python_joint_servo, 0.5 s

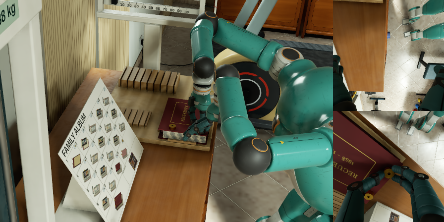R joints 118 68 -80 126 102 -84 -31, 402 -131 74, 0 0 -100, -41 91 0, 14, tips 0 -17 145, 12 15 146, -12 14 146. L joints 116 55 -60 120 107 -100 78, 382 69 149, 1 -1 -100, -96 29 -1, 126, tips 0 100 127, 12 -101 130, -12 -100 130. Torso joints 394. Base. Camera 752 1389 1104, -13 -84 -53, -99 12 5
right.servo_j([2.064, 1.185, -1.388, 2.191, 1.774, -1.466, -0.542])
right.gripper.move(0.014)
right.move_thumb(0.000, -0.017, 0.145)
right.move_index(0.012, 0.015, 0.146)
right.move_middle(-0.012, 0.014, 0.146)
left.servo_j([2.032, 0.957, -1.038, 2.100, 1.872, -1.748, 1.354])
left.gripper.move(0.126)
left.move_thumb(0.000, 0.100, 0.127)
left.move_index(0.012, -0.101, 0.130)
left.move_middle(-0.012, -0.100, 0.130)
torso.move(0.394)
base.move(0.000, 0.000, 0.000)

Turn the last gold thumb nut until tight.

right.servo_j([2.108, 1.190, -1.448, 2.190, 1.789, -1.429, 0.503])
right.gripper.move(0.000)
right.move_thumb(0.000, 0.004, 0.135)
right.move_index(0.012, 0.000, 0.140)
right.move_middle(-0.012, -0.001, 0.140)
left.servo_j([2.029, 0.957, -1.040, 2.100, 1.869, -1.746, 1.352])
left.move_index(0.012, -0.101, 0.129)
left.move_middle(-0.012, -0.101, 0.130)
